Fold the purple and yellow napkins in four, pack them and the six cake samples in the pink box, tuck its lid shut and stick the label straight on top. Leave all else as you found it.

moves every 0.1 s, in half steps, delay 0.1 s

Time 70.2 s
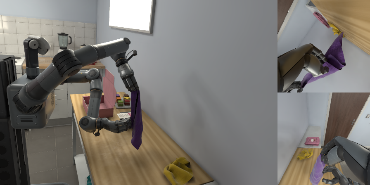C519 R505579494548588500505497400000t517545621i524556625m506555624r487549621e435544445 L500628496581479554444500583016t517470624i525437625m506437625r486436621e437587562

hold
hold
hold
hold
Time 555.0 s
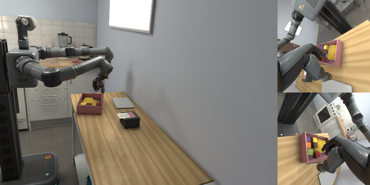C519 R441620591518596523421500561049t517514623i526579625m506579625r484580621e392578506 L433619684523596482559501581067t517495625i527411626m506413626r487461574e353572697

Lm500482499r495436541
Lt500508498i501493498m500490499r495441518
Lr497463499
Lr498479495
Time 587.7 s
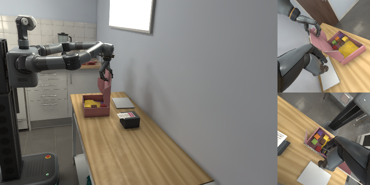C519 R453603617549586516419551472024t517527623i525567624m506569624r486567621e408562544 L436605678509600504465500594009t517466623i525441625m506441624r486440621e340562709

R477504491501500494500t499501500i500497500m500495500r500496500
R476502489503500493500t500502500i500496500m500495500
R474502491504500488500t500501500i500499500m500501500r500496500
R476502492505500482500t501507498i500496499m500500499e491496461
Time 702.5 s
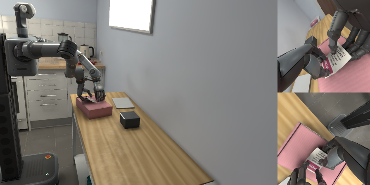C519 R416645611562569537441572464016t517531623i525563625m506563624r486564621e406543533 L434648624504600499440503580035t517479624i526428625m506428624r485428621e356565691

R501504502487500521500
R500502500489500517500
R502502499491502516500
R500504500491502516500e503494519
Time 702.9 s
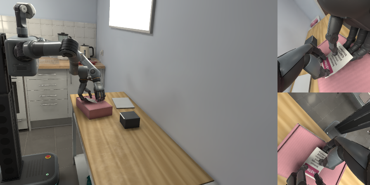C519 R415646610551580531432560458016t517530623i525563625m506563624r486564621e406541537 L434648624504600499440503580035t517479624i526428625m506428624r485428621e356565691

R497502499492500513500 Lt500499500e495512503
R496500498494500509500
R495502496496500508500
R498502497496500505500
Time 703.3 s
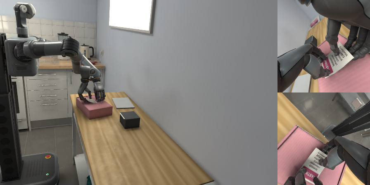C519 R414646610544586526427551455016t517530623i525563625m506563624r486564621e407540540 L434648625504600499440503580034t517478624i526428625m506428624r485428621e356566691

R499502498498500504500
hold
hold
R502500499
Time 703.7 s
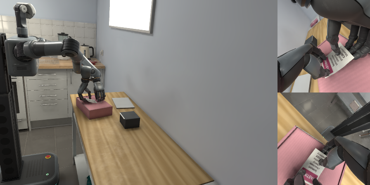C519 R414646610542587525425549455016t517530623i525563625m506563624r486564621e407541541 L434648624504600499440503580034t517478624i526428625m506428624r485428621e356566691

hold
hold
R502500499
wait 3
R498500497498500501500
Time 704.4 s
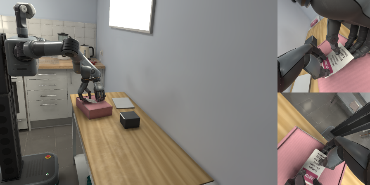C519 R414646609542587525425549455016t517530624i525563625m506563624r486564621e407541540 L434648624504600499440503580034t517479624i526428625m506428624r485428621e356566691

R495500496498500504500
R494502494498500504500
R494502494496500505500
R494500494497500507500 Lt499499500
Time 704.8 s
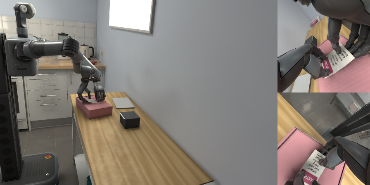C519 R413646609540588524425547454016t517530624i525563625m506563624r486564621e407541540 L434648624504600499440503580034t517479624i526428625m506428624r485428621e356566691

R492500496497500507500
R494500494494500506500
R494498494494500506500
hold
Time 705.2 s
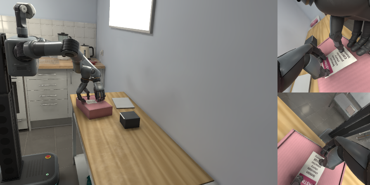C519 R411646607536591521423542452016t517530623i525563625m506563624r486564621e407541541 L434648624504600499440503580034t517479624i526428625m506428624r485428621e356566691

hold
hold
R489504488502500499500
R477504477504498495500
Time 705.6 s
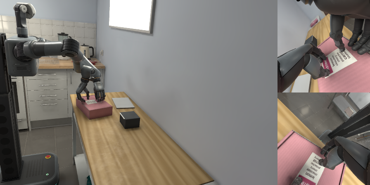C519 R410646607535592521422540452016t517530623i525563625m506563624r486564621e407541541 L434648624504600499440503580034t517479624i526428625m506428624r485428621e356566691

R471504471504498492500e493490476
R474504472504498492500e493488478 Lt499500500
R476510475506498494500
R477516477506500494500
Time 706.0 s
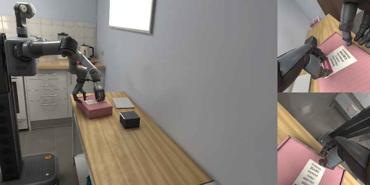C519 R405647601539589524425545452016t517530624i525563625m506563624r486564621e406539535 L434648624504600499440503580034t517479624i526428625m506428624r485428621e356566691

R477520477504500492500
R478524478504500492500
R487536484506500491500 Lt500499500
R497548495506500491500
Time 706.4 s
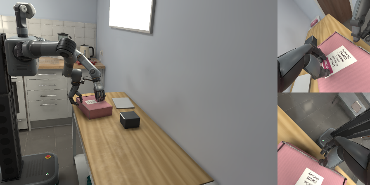C519 R400651596544586527427551454016t517530624i525563625m506563624r486564621e405541530 L434648624504600499440503580034t516479624i526428625m506428624r485428621e356566691

R501544502
R506530506
R505514504
R503504501
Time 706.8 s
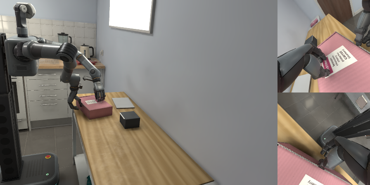C519 R400659596547583529429555456016t517530624i525563625m506563624r486564621e406547531 L434648624504600499440503580034t517479624i526428625m506428624r485428621e356566691

hold
hold
hold
L497504499
L492504496
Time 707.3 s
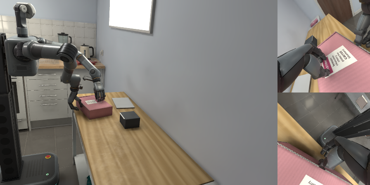C519 R400660596547583529429555456016t517530624i525563625m506563624r486564621e406547532 L434648624504600499440503580034t517478624i526428625m506428624r485428621e356566691

L484504491
L478506486
L477506487t502500500
L477506487
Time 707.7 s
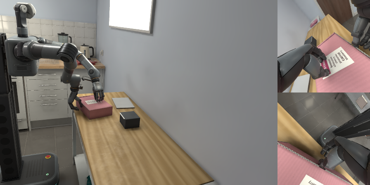C519 R400660596547583529429555456016t517531623i525563625m506563624r486564621e406547532 L432648623504600499440503580034t515478623i526428625m506428624r485428621e356564692

L477504487t502501500
L478504486t502501500
L478504486t502502500
L477504487
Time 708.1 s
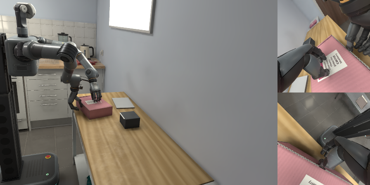C519 R400660596547583529429555456016t517531623i525563625m506563624r486564621e406547532 L427649620504600499440503580034t516478623i526428625m506428624r485428621e356561692

L478504488
L479504487t502501501
L479504487
L477504487
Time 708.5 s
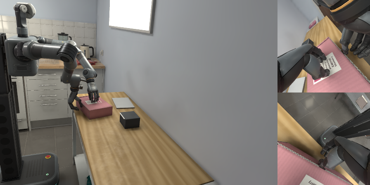C519 R400660596547583529429555456016t517531623i525563625m506563624r486564621e406547532 L423649617504600499440503580034t517479623i526428625m506428624r485428621e357558692

L477506487
L478504486t501501500
L479506487t501500500
L486504493
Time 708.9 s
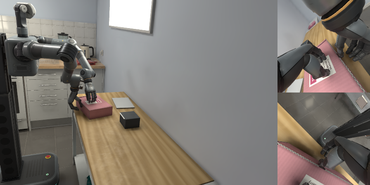C519 R400660596547583529429555456016t517531623i525563625m506563624r486564621e406547532 L419649614504600499440503580035t517479624i526428625m506428624r485428621e358554691

L493504497
hold
hold
L497500499t500498500i500503500m500502500r500503500
L496496498499502498500t500497500i500502500m500501500r501506500
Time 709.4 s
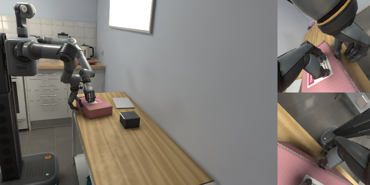C519 R400660596547583529429555456016t517531623i525563625m506563624r486564621e406547532 L417649613504600499440503580034t517479624i526428625m506428624r485428621e358553690

L496494498t500493499i500504499m500502500
L499492498497500499500t500489498i500506499m500503500r500505500
L500494500m500503499
L498498501499500498500t500499501i500503501m500504501r500505500
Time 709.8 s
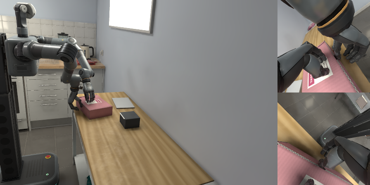C519 R400660596547583529429555456016t517531623i525563625m506563624r486564621e406547532 L417648613505600498441504580025t517472623i525432624m506430624r486434621e357553691

L497500499498500497500t500501502i500502501m500504501r500505500
L499500498496500498500t500501502i500503501m500504501r500505500
L499500498496500498500t500497501i499505500m500506500r500505500
Lt500494500i499506500m500506500
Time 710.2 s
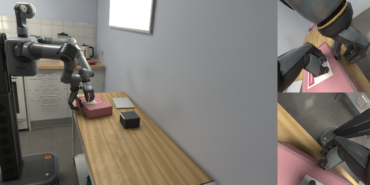C519 R400660596547583529429555456016t517531623i525563625m506563624r486564621e406547532 L416647613506600496441507580018t517470624i525436625m506435625r486439621e357553692

L497504499m500506499
L499508498t500495499i500503499m500502499
L500508500t500492498i500505499m500503499
L501508502t500499500i500501500m500502500
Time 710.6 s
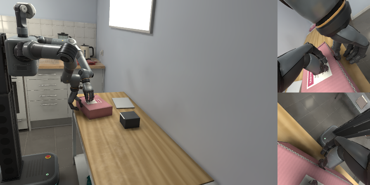C519 R400660596547583529429555456016t517531623i525563625m506563624r486564621e406547532 L416648612507600495441508580007t517464624i524442625m506441624r486442621e357554692

L509506506
L517504511
L524502515t499504501
L526504517t498504501
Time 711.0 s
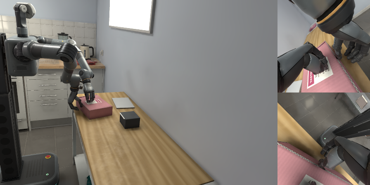C519 R400660596547583529429555456016t517531623i525563625m506563624r486564621e406547532 L418649613507600495441508580002t518461623i524443625m506443624r486442621e356557693

L524504518
L522504519t497504500
L524504518
L526504517
